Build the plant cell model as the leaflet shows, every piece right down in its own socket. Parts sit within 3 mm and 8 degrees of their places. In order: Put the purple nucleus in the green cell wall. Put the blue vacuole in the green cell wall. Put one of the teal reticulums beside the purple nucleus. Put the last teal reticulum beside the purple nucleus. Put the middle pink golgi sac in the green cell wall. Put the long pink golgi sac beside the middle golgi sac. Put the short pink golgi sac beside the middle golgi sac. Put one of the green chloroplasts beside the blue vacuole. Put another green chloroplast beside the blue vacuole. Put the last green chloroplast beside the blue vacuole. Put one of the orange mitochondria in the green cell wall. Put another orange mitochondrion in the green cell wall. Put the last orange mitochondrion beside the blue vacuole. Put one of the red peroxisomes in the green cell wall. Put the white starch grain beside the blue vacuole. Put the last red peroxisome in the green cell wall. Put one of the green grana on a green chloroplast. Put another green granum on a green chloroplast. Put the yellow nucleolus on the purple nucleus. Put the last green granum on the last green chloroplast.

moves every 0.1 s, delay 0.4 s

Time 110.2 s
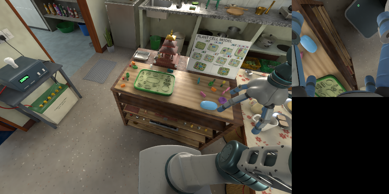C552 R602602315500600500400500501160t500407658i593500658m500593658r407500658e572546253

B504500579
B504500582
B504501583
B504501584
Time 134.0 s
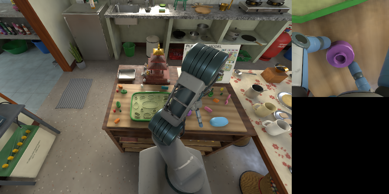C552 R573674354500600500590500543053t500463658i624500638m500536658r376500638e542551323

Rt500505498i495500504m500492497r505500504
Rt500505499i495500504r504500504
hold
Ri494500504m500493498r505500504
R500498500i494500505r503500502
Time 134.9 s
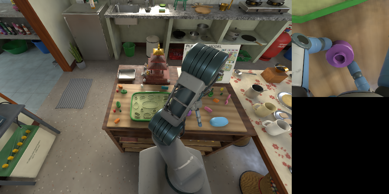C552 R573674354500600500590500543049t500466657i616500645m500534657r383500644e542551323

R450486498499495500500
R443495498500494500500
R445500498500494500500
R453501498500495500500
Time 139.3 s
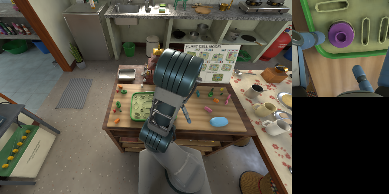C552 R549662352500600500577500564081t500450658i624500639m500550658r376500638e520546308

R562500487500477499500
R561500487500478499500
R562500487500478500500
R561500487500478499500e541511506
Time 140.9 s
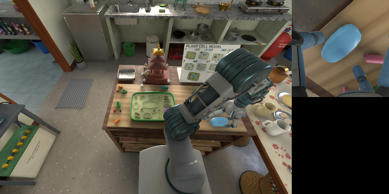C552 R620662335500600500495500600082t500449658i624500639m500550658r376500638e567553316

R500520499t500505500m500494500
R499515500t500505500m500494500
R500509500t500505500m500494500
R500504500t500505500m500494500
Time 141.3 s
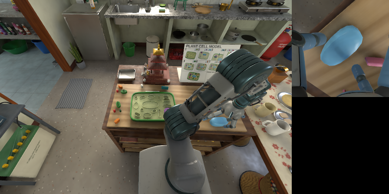C552 R620666335500600500495500600073t500454658i624500639m500546658r376500638e568553317

R500502500t500505500m500494500
Rt500505500m500494500
Rt500505500m500494500
Rt500505500m500499499
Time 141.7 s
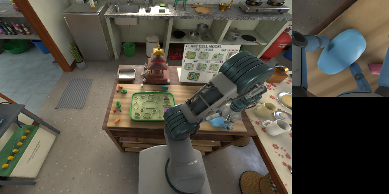C552 R620672335500600500495500600062t500459658i624500639m500540658r376500638e572556318

Rt500501500m500496499
Rt500504498i499500501m500491497r503500502
Rt500505498i495500504m500488497r507500506
Ri493500506
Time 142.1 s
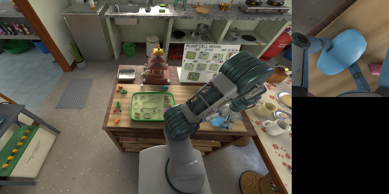C552 R620672335500600500495500600052t500465658i624500639m500536658r376500638e572556318

Ri493500506r507500505
Ri493500505m500490497r507500505
Ri493500505r507500505
Ri494500504r507500505
Ri493500505r507500504
Ri493500505r507500504
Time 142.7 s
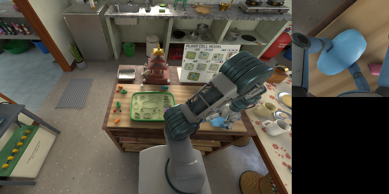C552 R620672335500600500495500600050t500465657i618500644m500535658r383500644e572556318

R500498500r506500504
R500488500i498500501
R498476501i501500499r503500502
R486465504
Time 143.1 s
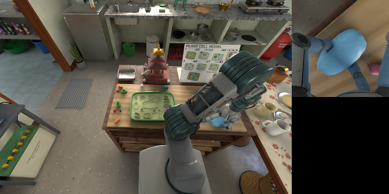C552 R620672335500600500495500600050t500465657i610500649m500535658r391500649e572556318

R470461508i499500500
R454471513499501500500
R443486517i497500502
R437496519500501501500i497500502
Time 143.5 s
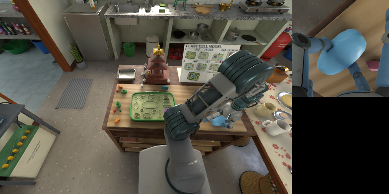C552 R620668335500600500495500600050t500465657i606500652m500534658r396500653e569554317

R436499518500501501500
R437500518
R437500518500501501500
R437499519
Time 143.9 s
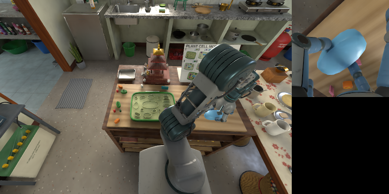C552 R602656340501600500496500600050t500465657i605500652m500534658r398500654e550548315

R437499518500501500500
R437500518500501500500
R437499518
R437499518500501501500
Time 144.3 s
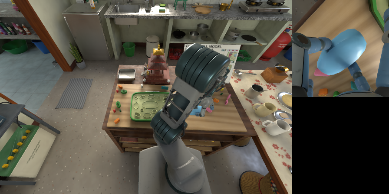C552 R576656349500600500498500600050t500465657i603500654m500534658r398500654e533546311

R437499519
R437500519501501501500
R438501517501501501500e478505504
R445506515e480507509
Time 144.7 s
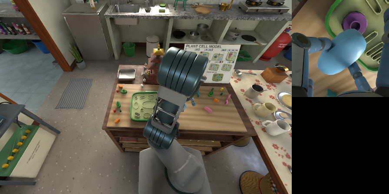C552 R549656357501600500499500600050t500465657i603500654m500534658r398500654e521545308

R455512513
R473517509
R489518504
R498512500
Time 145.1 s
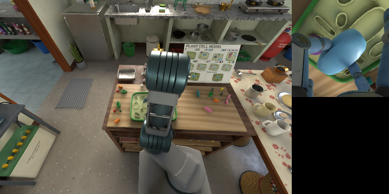C552 R522656365501600500501500600050t500465657i603500654m500534658r398500654e512547309

hold
R501499500500501500500
hold
hold
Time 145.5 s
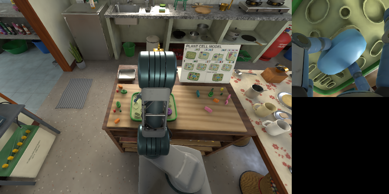C552 R509663369501600500501500600050t500465657i603500654m500534658r398500654e508550315

R501501500
R501503501
R500505501
R500506501
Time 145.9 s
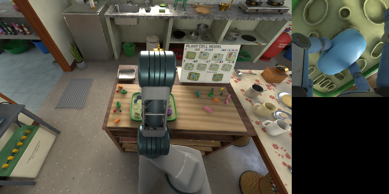C552 R509664369500600500502500600050t500465657i603500654m500534658r398500654e508550316

R500505500
R500504500
R500504500
R500505500
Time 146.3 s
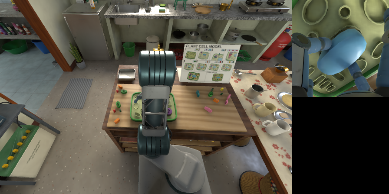C552 R509665369500600500502500600050t500465657i603500654m500534658r398500654e508550317

hold
hold
hold
Rt500504499m500493498
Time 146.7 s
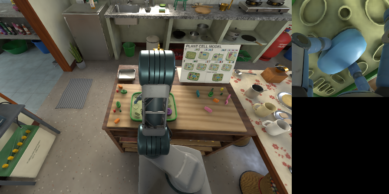C552 R509668369500600500502500600050t500465658i603500654m500534658r398500654e508551319

Rt500501499m500498499
Rt500499500m500501500
Rt500497500m500503500
Rt500495500m500505500
Rt500492500i510500493m500508500r489500494
Rt500496500i514500491m500506500r486500491
Ri516500488r486500490
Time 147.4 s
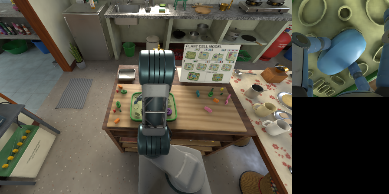C552 R509668369500600500502500600052t500464657i603500654m500535658r398500654e508551319

Rt500501500i513500490m500501499r488500490
R500495500r491500492
R500489500i505500496r494500495
R501486500i503500497r497500497
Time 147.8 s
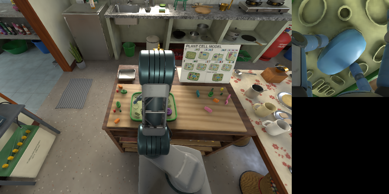C552 R509668369500600500502500600066t500457658i610500649m500542658r390500649e508551319

R501487500r498500498
R500492500
hold
hold
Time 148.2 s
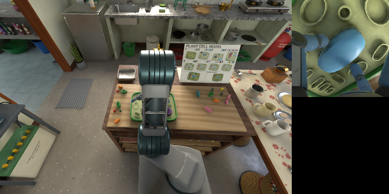C552 R509666369500600500502500600066t500458658i622500640m500542657r378500640e508551318

hold
R503492503t500512500m500489500
R506485508500501500500
R517488523500503500500t500512500m500489500
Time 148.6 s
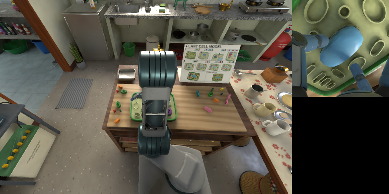C552 R509662369500600500502500600066t500458658i624500638m500542657r376500638e508550315

R527496538500504500500m500495500
R535501548500505501500m500496500
R536501550500506501500t500503499m500497499
R537500550500506500500t500506498i498500502m500493498r503500503
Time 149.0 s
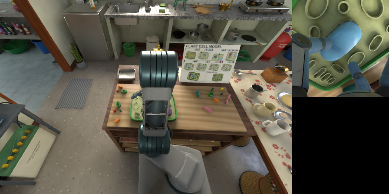C552 R511659372500600500503500600047t500468658i624500638m500534657r376500638e508549315

R536500550501505500500t500502500i500500501m500499500r500500499
R533500545501505500500t500503499i499500502m500495499r502500501
R528501537501504500500t500496501i501500499m500501501r498500498
R517507523m500501501r499500499
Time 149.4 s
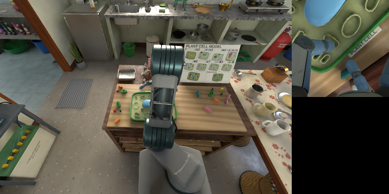C552 R526658392500600499511501599037t500473657i624500638m500529657r376500638e517554329

R508512511501501500500
R501509503
R500503501
hold
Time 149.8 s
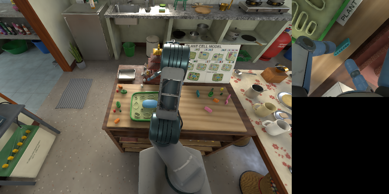C552 R539659409500600499517501598033t500474657i623500639m500526656r377500639e526562344

hold
R500508499t500505500m500496500e497505500
R501515499
R500520499t500505500m500495500
R501520499t500505500m500495500
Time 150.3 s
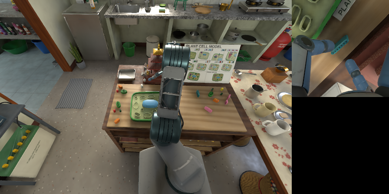C552 R540662410500600500518500598036t500472657i624500638m500527657r376500638e528564347

R500515499t500505500m500495500
R500509500t500505500m500495500
R500504500t500505500m500495500
Rt500505500m500495500
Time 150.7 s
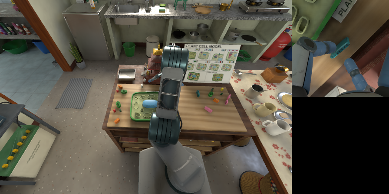C552 R540667410500600500518500598028t500477657i624500638m500524657r376500638e528567348

Rt500505500m500495500
Rt500505500m500495500
Rt500505500m500495500
Rt500501500m500497500
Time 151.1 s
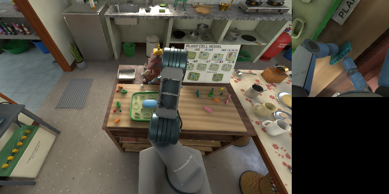C552 R540672410500600500518500598017t500482657i624500638m500518657r376500638e528569350

Rt500503498i499500501m500495497r502500502
Ri497500503r506500505
R500499500t500505498i495500504m500494497r506500505
R500489500i495500504r505500505
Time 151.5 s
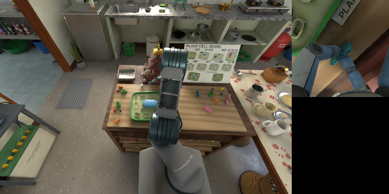C552 R540672410500600500518500598007t500488658i624500638m500514658r376500638e528569350

R500478498500502500500i496500503r506500505
R497469484500511500500i494500505r505500504
R492468468500522500500i494500505r502500501
R487478452500532500500
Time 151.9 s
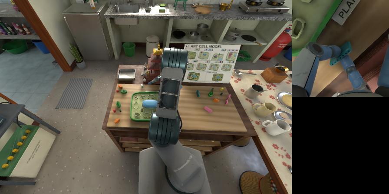C552 R540672410500600500518500598006t500488657i621500640m500513657r380500642e528569350

R485492442499539500500i499500501r501500501
R484499437499542500500i501500499r503500502
R484500436499543500500
R484500437499543500500i503500498r501500500
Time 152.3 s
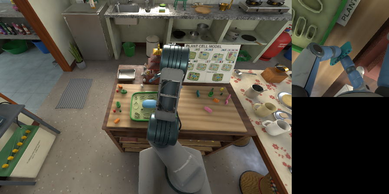C552 R539661403500600500533500594006t500488658i615500646m500514658r386500646e525561341

R485500438499542500500r501500500
R486502444499538500500
R488504453499532500500
R493510470499520500500
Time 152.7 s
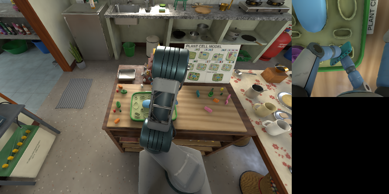C552 R532658378500600501581500559006t500488658i614500646m500514658r388500648e517551321

R497514486499509500500
R499511496499503500500
hold
hold
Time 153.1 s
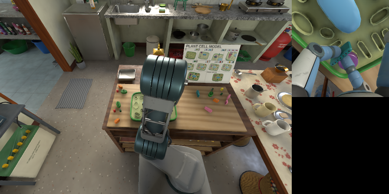C552 R525659355500600501600500507006t500488658i616500645m500514658r389500648e510546303

hold
hold
hold
R500502500
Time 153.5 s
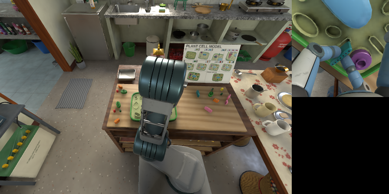C552 R524663351500600500600500498006t500488658i616500645m500514658r389500648e510546303

R499505501500500499500
R499506501
R499506501
R500506500
R500505500
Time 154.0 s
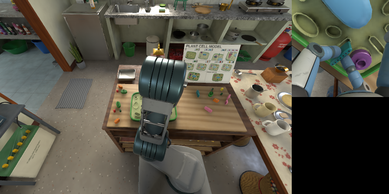C552 R524663351500600500600500499006t500488658i616500645m500514658r389500648e510546303

R500505500
R500505500
hold
hold
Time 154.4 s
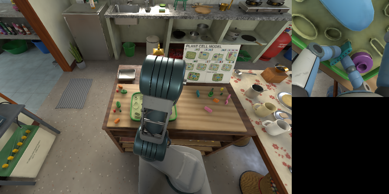C552 R524666351501600500600499499006t500488658i616500645m500514658r389500648e510547305

hold
R501490501
R506479500
R524476499
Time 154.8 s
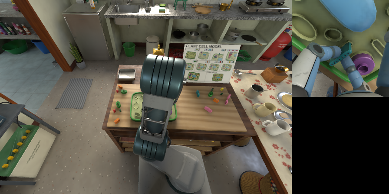C552 R524668351501600500600499499006t500489658i616500645m500514658r389500648e511547306

R545481499
R560490499500500501500
R565497498
R567501497
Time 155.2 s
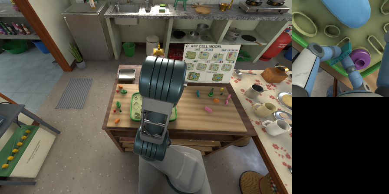C552 R526662351501600500600499499006t500489658i616500645m500514658r389500648e510546303

R566504498499500500500e532507521
R555515498e535509523
R539526498e534511523
R522528500
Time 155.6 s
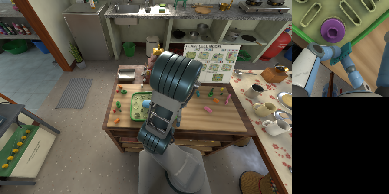C552 R551658350500600501600500499006t500489658i616500645m500514658r389500648e518546304

R507523500
R499515499
R499509500t500503499m500493497
R500504500
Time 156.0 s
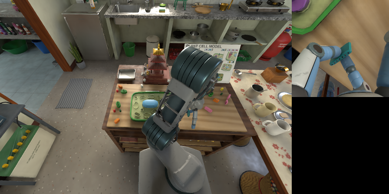C552 R572666349499600499600501499006t500489658i616500645m500514658r389500648e533549314

hold
hold
Rt500503499m500495498
Rt500501499m500498499
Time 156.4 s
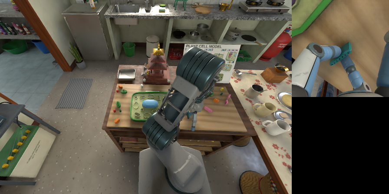C552 R573672349500600500600500499006t500488658i616500645m500513658r389500648e538552318

Rt500499500m500501500
Rt500497500m500503500
Rt500495500m500505500
Rt500490499i504500497m500509499r494500496
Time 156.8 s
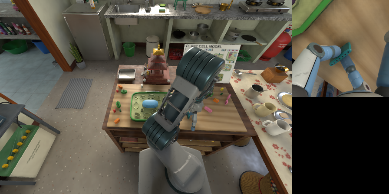C552 R573672349500600500600500499006t500488658i616500645m500514658r389500648e538552318

Rt500492499i505500495m500506499r492500494
Rt500496499i506500495r490500492
Rt500499500i505500496
hold
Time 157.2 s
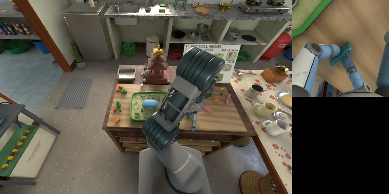C552 R573672349500600500600500499014t500484658i617500645m500517658r389500648e538552318

Ri502500498r498500499
Rr498500498
Rr498500499
hold
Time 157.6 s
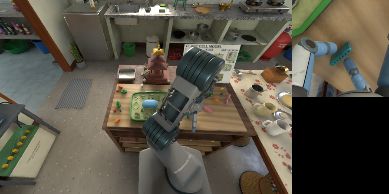C552 R573672349500600500600500499025t500478657i622500640m500522657r379500640e538552318

hold
R500489500t500494500m500506500
R500479500
R500476501
R500480501500501500500
R500488501
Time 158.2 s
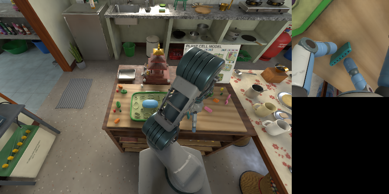C552 R573672349500600500600500499025t500478657i624500638m500522657r376500638e538552318

hold
hold
hold
R500507498t500505500m500495500
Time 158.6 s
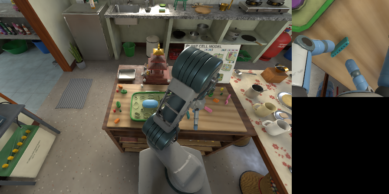C552 R573663349500600500600500498036t500472657i624500638m500528657r376500638e533549314

R500515497
R500520498t500505500
R500520500t500505500m500495500
R500515500t500505500m500495500
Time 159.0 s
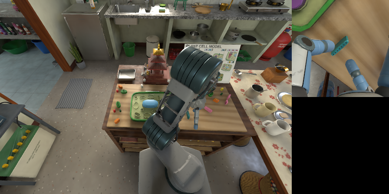C552 R572662349500600500600500498037t500472657i624500638m500528657r376500638e532548313

R500509500t500505500m500495500
R500504500t500505500m500495500
R500502500t500505500m500495500
Rt500505500m500495500
